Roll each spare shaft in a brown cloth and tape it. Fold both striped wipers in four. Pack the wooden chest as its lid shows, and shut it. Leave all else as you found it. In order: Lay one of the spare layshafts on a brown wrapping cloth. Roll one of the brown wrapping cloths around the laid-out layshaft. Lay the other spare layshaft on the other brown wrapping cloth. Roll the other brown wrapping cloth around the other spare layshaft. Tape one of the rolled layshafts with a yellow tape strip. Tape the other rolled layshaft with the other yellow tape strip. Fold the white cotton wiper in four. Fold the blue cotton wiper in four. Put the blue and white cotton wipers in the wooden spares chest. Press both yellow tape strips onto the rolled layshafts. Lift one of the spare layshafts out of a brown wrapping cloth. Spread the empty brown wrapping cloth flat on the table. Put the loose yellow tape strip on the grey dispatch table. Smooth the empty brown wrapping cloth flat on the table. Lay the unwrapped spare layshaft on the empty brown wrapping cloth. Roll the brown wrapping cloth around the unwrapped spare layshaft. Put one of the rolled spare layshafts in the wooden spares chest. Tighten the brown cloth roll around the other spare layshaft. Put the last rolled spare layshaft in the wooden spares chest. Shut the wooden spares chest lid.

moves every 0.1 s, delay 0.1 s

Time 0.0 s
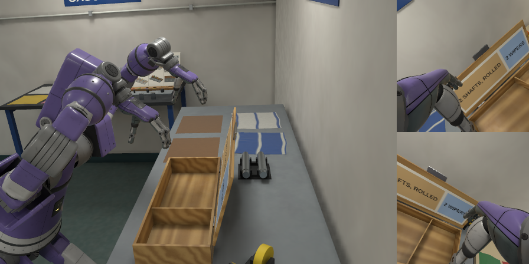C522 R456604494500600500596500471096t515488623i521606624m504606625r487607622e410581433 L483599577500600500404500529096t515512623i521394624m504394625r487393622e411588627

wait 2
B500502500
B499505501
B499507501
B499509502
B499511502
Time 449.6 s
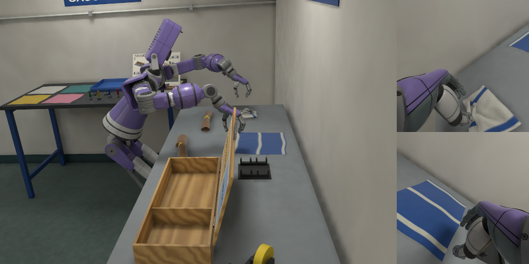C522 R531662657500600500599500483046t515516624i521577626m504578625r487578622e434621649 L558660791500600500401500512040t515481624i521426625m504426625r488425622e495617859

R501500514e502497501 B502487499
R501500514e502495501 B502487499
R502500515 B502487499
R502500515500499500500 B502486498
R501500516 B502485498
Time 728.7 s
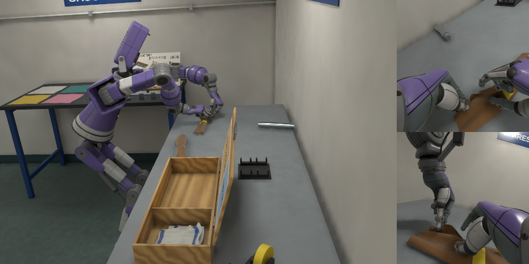C522 R502685769557578526582450471016t515525624i515568625m506543575r490540566e445603718 L510685783459591494418467546000t515460626i516447626m506455563r489457556e454627848

R507500497e500499502
R505497497e499498498
R503494498e498497494
R501495499e499501494
R500496499e499500494
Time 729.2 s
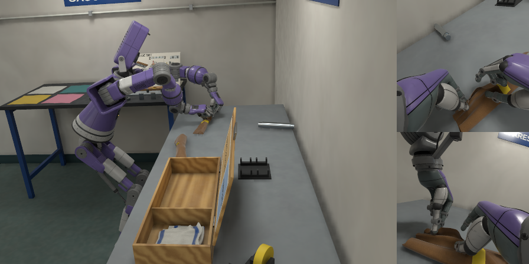C522 R505684768557578526582450471016t515525624i515568625m506543575r490540566e445602717 L510685783459591494418467546000t515460626i516447626m506455563r489457556e454627848

R500497500e500502497
hold
R500500500
hold
hold
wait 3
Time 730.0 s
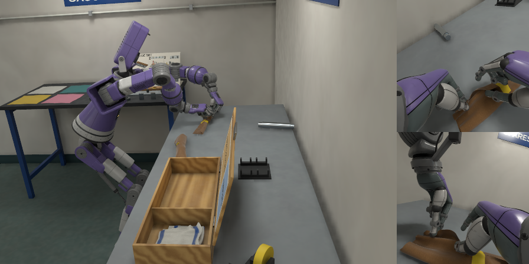C522 R505683768557578526582450471016t515525624i515568625m506543575r490540566e444603716 L510685783460591494418467546000t515460626i516447626m506455563r489457556e454627849

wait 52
R499500500t500495500i500506500 L499499500500500499500
R498499501500499502500e499500494 L499497500
R497498501500497503500e498500489 L498495500499499498500
R496497501501496505500 L498493500498499497500
R495496501501495506500e495499482 L497492500498499496500
R495495502501495508500e494501477 L496491499497499495500
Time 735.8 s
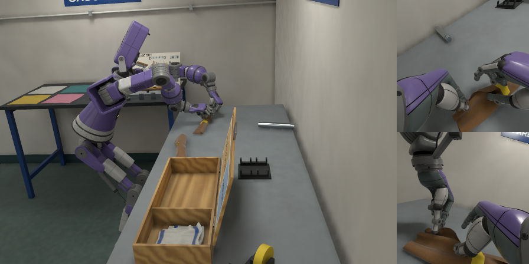C522 R504682768553580528585454473023t515520624i515574625m506543575r490540566e444602712 L509683783462592492416470546000t515460626i516447626m506455563r489457556e454626851

R497496500502494509500e493503474 L496491498498499495500
R499495500502493509500e492501475 L496490498498498495500
R500496499502493508500e492502476 L495491497499498495500
R500496500503493508500e493504480 L495491497499499495500
R501496500503494508500e493502482 L496492496499499495500
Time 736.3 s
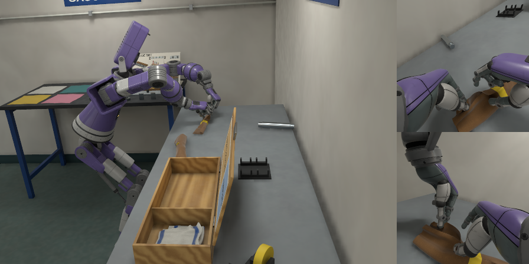C522 R502680769537586534593467482024t515520624i515574625m506543575r490540566e441603700 L507678782471595489413479544000t515460626i516447626m506455563r489457556e451623856

R501496499502494507500e494499488 L496494497499499495500
R500497500501496505500e496501491 L497495497
R500498500501497503500 L498496498499500498500
hold
L500500500500500499500
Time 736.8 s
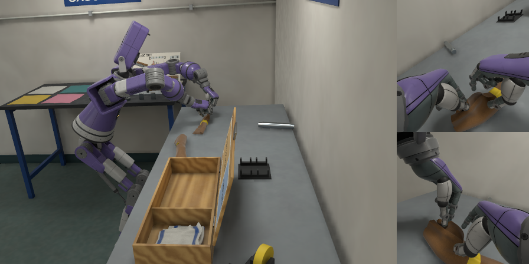C522 R501679769525589539597478489024t515520624i515574625m506543575r490540566e439603694 L506675780478597487411486544000t515460626i516447626m506455563r489457556e450622858

hold
hold
hold
R499499499500500501500t500506500i500497500e499502497
R498498497i500491500e498502495
R496498495499501502500t500506500i500490500e497502493
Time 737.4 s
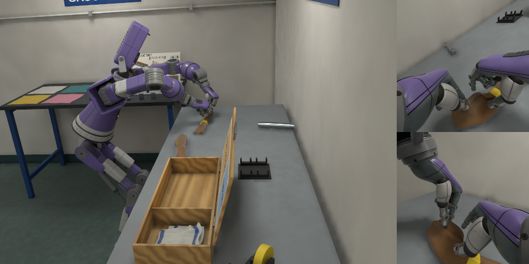C522 R501679769524589540597478490023t515521625i515573625m506543575r490540566e438604693 L506675780479597487411486544000t515460626i516447626m506455563r489457556e450622858

R494498494498501502500t500505500i500496500e496500492
R493498493498501503500t500504500i500497500e495498492
R492497492498501504500t500507498i500494498m500500499r500500499e494496492
R492498491498501504500t500501500i500499500m500500499r500499500e494495493
R491498491497501504500t500506499i500495499r500500499e495497494
